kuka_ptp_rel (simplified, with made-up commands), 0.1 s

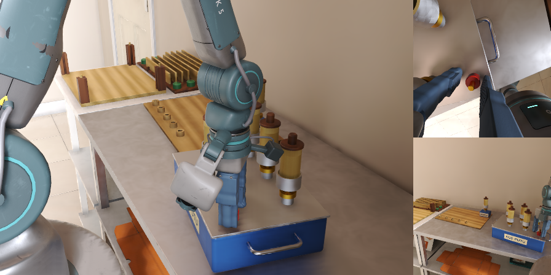R joints -34 23 136 0 20 -123, 337 207 106, 0 0 -100, -40 -92 -1, 41. Torso joints 209. Base. Camera 234 -446 572, 9 90 -43, 99 -10 -1

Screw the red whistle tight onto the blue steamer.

PTP_REL {A1 0.44, A2 0.42, A3 -0.76, A4 1.11, A5 0.44, A6 -13.51}
